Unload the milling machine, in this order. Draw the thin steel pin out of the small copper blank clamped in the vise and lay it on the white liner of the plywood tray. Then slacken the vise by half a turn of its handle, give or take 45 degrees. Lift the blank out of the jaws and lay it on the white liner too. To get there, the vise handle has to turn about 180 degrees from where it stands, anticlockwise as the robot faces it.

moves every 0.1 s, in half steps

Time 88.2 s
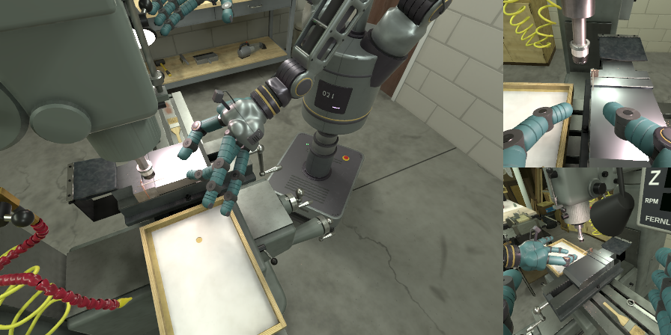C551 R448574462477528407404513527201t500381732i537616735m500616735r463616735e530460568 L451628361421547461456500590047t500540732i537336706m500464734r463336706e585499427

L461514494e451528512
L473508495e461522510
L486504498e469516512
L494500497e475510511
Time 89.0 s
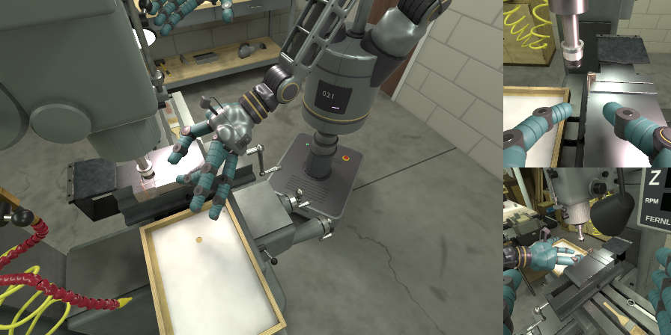C551 R448574462478527406404513526201t500381732i537616735m500616735r463616735e530460568 L445631360421547460455500589047t500539732i537336706m500464734r463336706e576504431

hold
hold
L504494502
L506492501
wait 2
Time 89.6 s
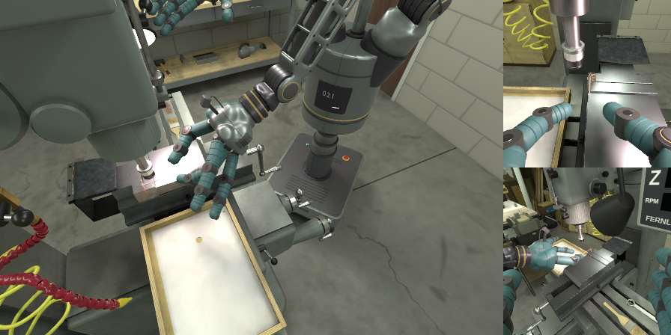C551 R448574462478527406404513526201t500381732i537616735m500616735r463616735e530460568 L445630360421547460455500589047t500539732i537336706m500464734r463336706e576503431

hold
L500498498t500498500m500502500
L496500496t500492500m500508500e484510504
L489502495t500489500m500512500e477514507
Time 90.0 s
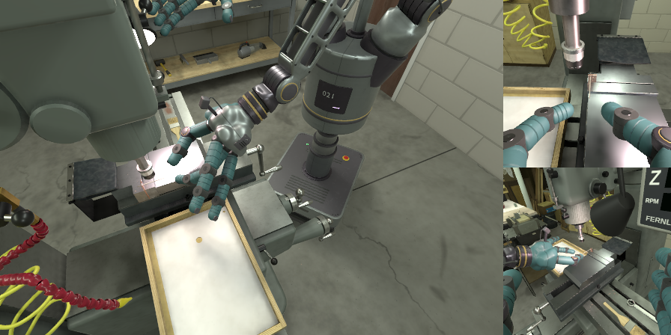C551 R448574462478527406404513526201t500381732i537616735m500616735r463616735e530460568 L444631359421547461455500590038t500535732i537336706m500469734r463336706e575504431

L483504494t500489500m500512500e473518509
L479510490t500489500m500510500e465524512
L477510489t500498500i500502502m500503499r500502502e459528515
L476506487500498500500t500499500i500500501m500501500r500500501e458526519
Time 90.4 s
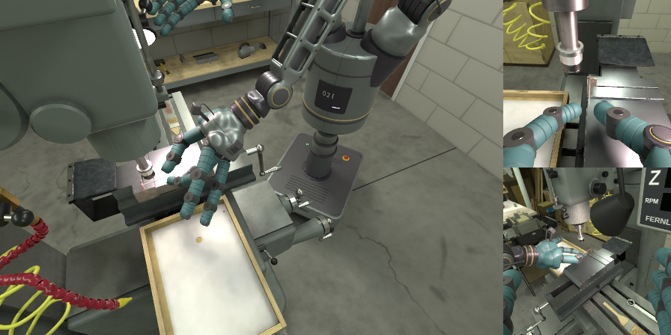C551 R448574462478528406404513527201t500381732i537616735m500616735r463616735e530460568 L438633357421547461456500590019t500526732i537336707m500479734r463336707e569508433

L475506489e460526519
L475502489t500497499i500503502m500504499r500503502e467526512
L479502490t500498500i500501500m500502500r500501500e476526503
L483500490t500499500i500498498m500501500r500498498e484524498
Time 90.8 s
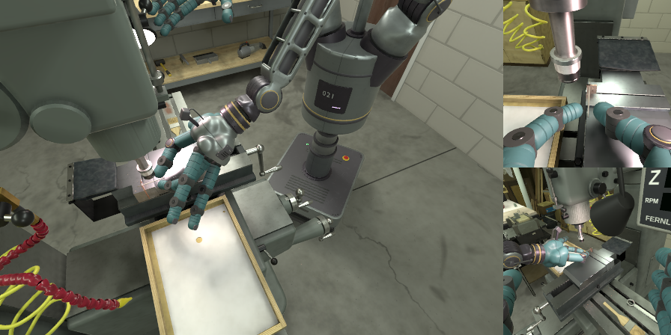C551 R448574462478528406404513527201t500381732i537616735m500616735r463616735e530460567 L432635355421547461455500589016t500524731i537343713m500481734r463343713e564512435

L487500491t500498500i500496497m500504499r500496497e486522498
L491498495t500501500i500493494m500499500r500493494e490516497
L496496496500500502500t500498499i500496497m500503499r500496497e492512499
L498496498t500498500i500504503m500503499r500504503e492510501
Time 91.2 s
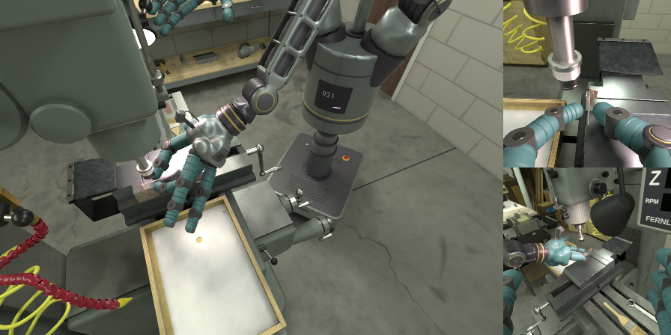C551 R448574462478527406404513526201t500381732i537616735m500616735r463616735e530460568 L430635353421547461455499589013t500523731i537338708m500482733r463338708e563514435

Li500509508m500505499r500509507e496510498
Lt500498500i500510508r500510508
Lt500498499i500510508m500503499r500510508
Lt500497499i500510507r500510507
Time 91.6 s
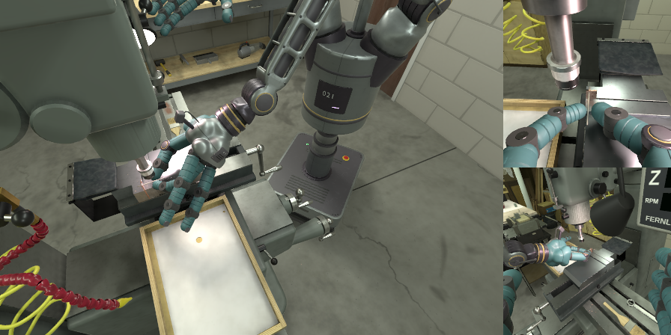C551 R448574462478527406404513526201t500381732i537616735m500616735r463616735e530460568 L430635354421547461455499589006t500521731i537350718m500487732r463350718e562515435

Li500509506m500502500r500511507
Lt500498500i500507505r500509506
Li500507504m500501500r500510506
Lt500498500m500501500r500508504
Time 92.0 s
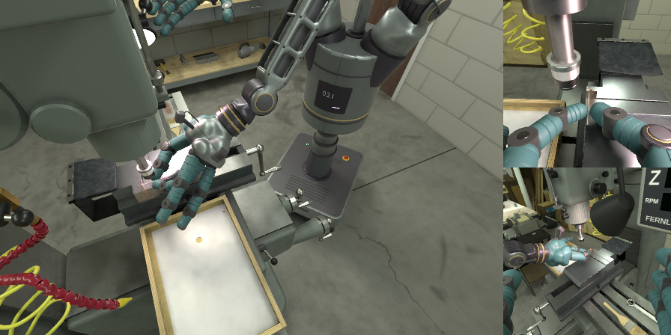C551 R448574462478527406404513526201t500381732i537616735m500616735r463616735e530460568 L430635354421547461455499589003t500519730i537360725m500488732r463362726e562515435

Lm500502500
Li500505502r500504502
Lt500498500i500506503
Li500506503m500502499r500502501
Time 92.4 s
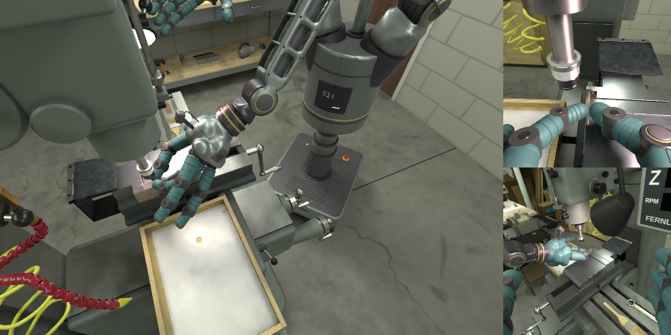C551 R448574462478527406404513526201t500381732i537616735m500616735r463616735e530460568 L430635354421547461455499589001t500518730i537366728m500489733r463368728e562515435

hold
Lt500498500
hold
hold
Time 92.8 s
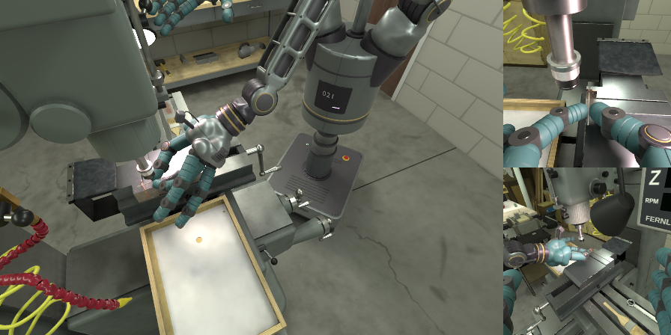C551 R448574462478527406404513526201t500381732i537616735m500616735r463616735e530460568 L430635354421547461455499589000t500518731i537368729m500489732r463368729e562515435

L506496501m500502500
L510496503
L515496506t500498499
L519496508m500503499
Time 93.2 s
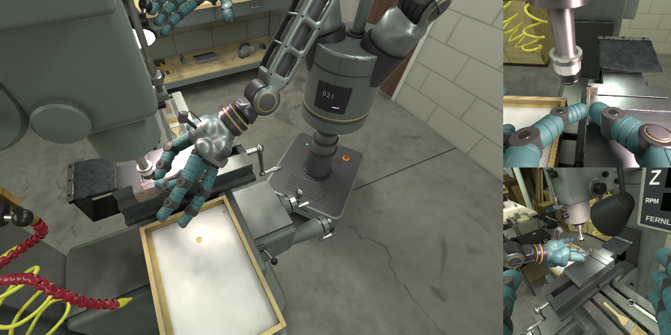C551 R448574462478527406404513526201t500381732i537616735m500616735r463616735e530460568 L432636354421547461455499589000t500517731i537368729m500489733r463368729e563514435

R504496502 L521494510t500499500i500498499m500501500r500497499
L524494513i500493496r500493496
L528492515i500491495r500491495
L532492515i500491495r500492495
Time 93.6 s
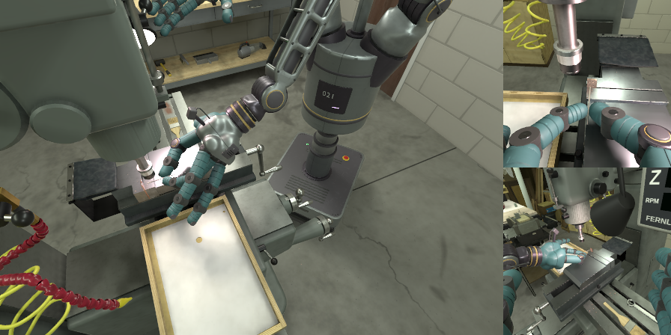C551 R448574462478527406404513526201t500381732i537616735m500616735r463616735e530460568 L437635357421547460455500589000t500517731i537361725m500489733r463361725e564511437

L533490510i500494496r500494496
L531488509m500502499r500497498
L525488507t500498500i500500501m500503499r500500501
L517492506t500497499i500503502r500503502
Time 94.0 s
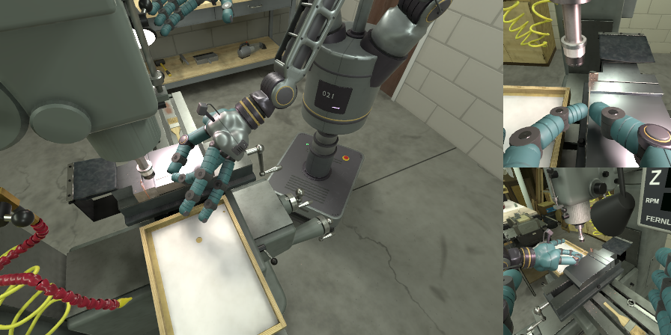C551 R448574462478527406404513526201t500381732i537616735m500616735r463616735e530460568 L443634358421547460455500589000t500517731i537357723m500489733r463357723e567507438

L508494503t500498499i500505503r500506503
L504494502t500499500i500502501m500502500r500502501
Li500497498r500497498
Li500496497r500495497
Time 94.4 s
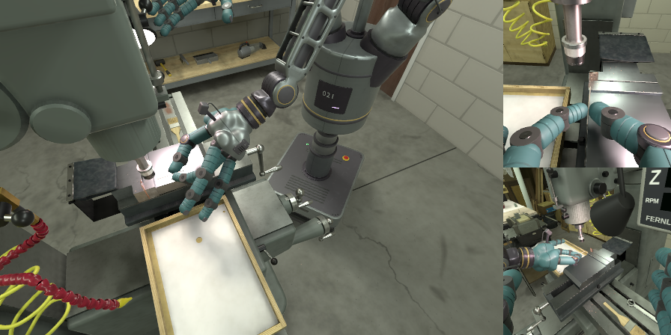C551 R448574462478527406404513526201t500381732i537616735m500616735r463616735e530460568 L443633358421547461455500589000t500517732i537359724m500489734r463359724e567506438

L504496500t500498499i500496498r500496498
L511494493500498496500i500497498
L520494482501496492500r500498499
L536490464500492486500m500503499e501490508
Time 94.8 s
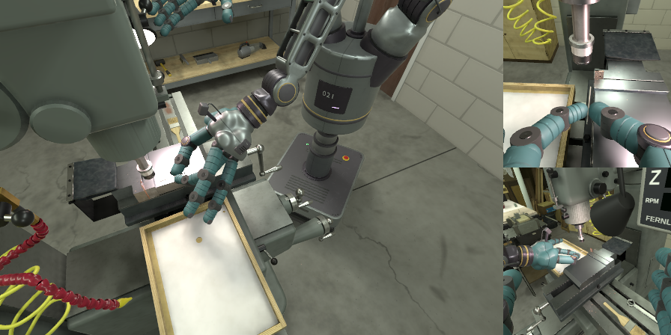C551 R448574462478527406404513526201t500381732i537616735m500616735r463616735e530460568 L446633355424550459453501588000t500517731i537356722m500489734r463355722e568505438

L550488446502490482500e494488519
L559488433503486475500e494490519
L562496423505484471500e500500502
L551510420505482471500e514516464
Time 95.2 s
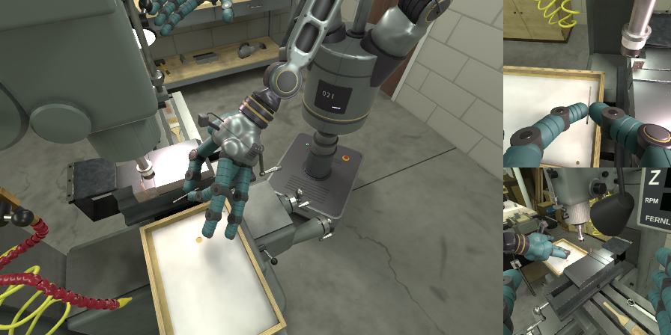C551 R448574462478527406404513526201t500381732i537616735m500616735r463616735e530460567 L457633340438564454446508584000t500517731i537355721m500490734r463355721e569502440

L541526417507482473500t500497499i500502502m500504498r500503502e532536424
L527542420511482477500i500505503r500505503e535562401
L519548423514484478500t500496499i500508505m500505498r500507504e527586398
L514550428512486481500i500507504r500507504e511598416
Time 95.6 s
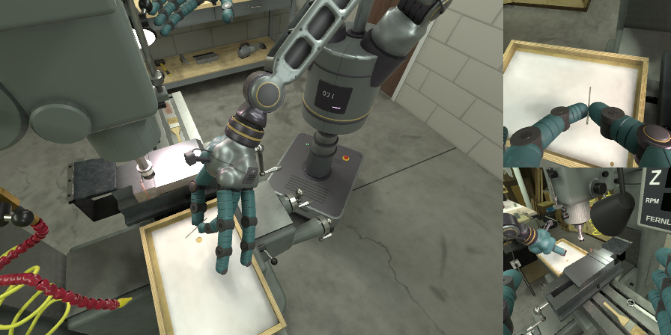C551 R448574462478528407404513527201t500381732i537616735m500616735r463616735e530460568 L462644323458578453437512577000t500517731i537361725m500490734r463360725e575513422

L511552438512488483500i500507504r500507504e495604434
L510546451509490489500t500497499i500504502m500504498
L508536465503494494500m500505498
L506528481500498498500i500502501r500502501
